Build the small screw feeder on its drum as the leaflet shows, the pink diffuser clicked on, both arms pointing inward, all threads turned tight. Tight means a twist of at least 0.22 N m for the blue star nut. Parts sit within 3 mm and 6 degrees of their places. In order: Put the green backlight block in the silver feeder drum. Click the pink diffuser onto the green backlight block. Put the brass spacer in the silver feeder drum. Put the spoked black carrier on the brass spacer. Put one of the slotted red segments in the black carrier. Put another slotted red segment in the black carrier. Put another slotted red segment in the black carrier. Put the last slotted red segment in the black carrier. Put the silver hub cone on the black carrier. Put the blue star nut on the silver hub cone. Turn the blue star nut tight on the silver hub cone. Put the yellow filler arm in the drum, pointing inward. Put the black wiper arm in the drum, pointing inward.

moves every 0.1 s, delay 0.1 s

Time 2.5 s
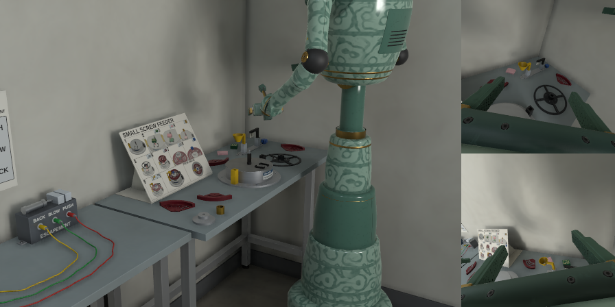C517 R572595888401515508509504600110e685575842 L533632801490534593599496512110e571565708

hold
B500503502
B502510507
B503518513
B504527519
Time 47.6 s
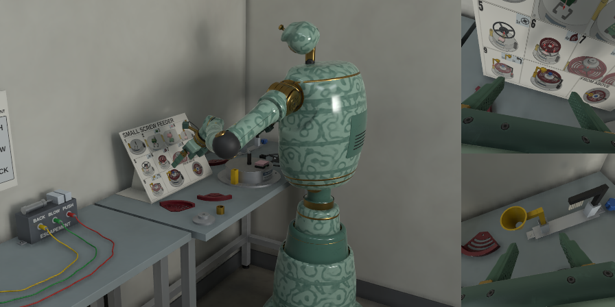C517 R525677878446570547565499576070e613624892 L449671750441575532547500588110e494628662

hold
R500499500
B496500500
B483500500
B468501500
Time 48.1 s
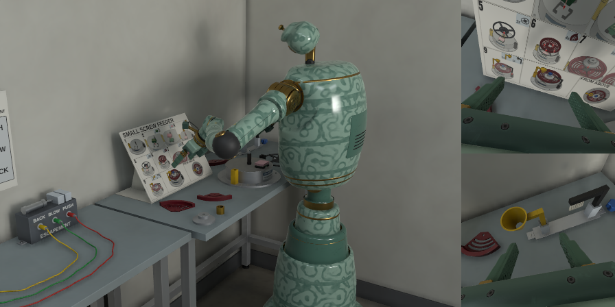C517 R525677878446570547565500576070e614623892 L449672750442575532547500588110e495628662

B459501500
B459501500
B467500500
B482500500
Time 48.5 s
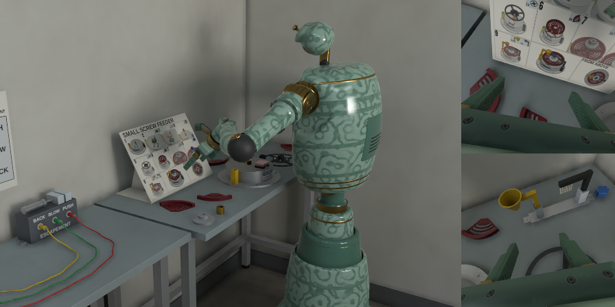C517 R539676869445569547565500576070e627623883 L464671741441574532547500588110e508628653

hold
hold
hold
hold
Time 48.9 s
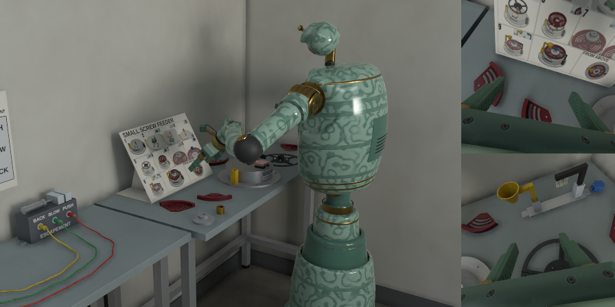C517 R542677867446570547565500576070e631623881 L466672739442575532547500588110e512628650

hold
hold
L504504491500502500460
L510508481500504501460
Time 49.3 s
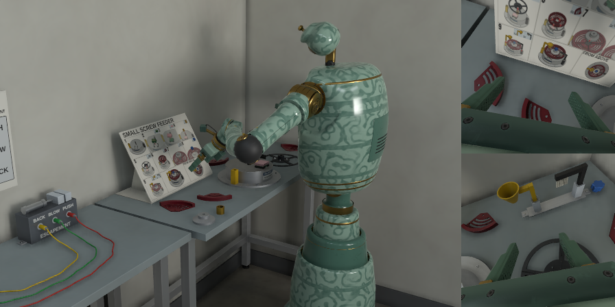C517 R542677867445569547565500576070e631623881 L467672739441575532547500588110e512628650

L515512472500506501460
L518515468501508501464
L520517466501509501500
L521518465500509500500
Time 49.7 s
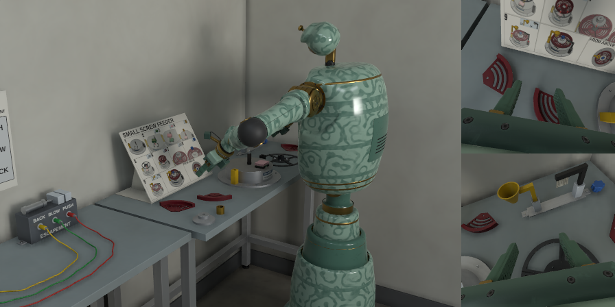C517 R542677867445569547565500576070e631623881 L472677728443573537555500584044e515608642

L521517463500509500500
L521517463500509501500
L520517464501509501500
L519516466501509501500
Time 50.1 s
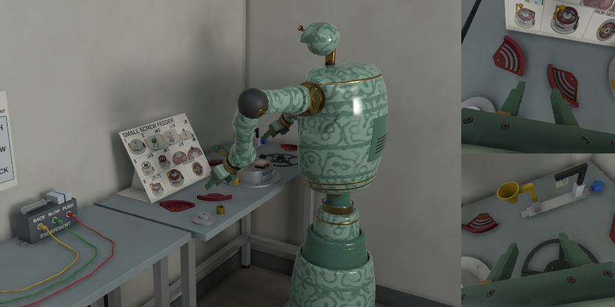C517 R542677867445569547565500576070e631623881 L482684712448573545565500576044e515588642

L517514471500508501500
L513510479500506500500
L507505489
L502502497500501500500
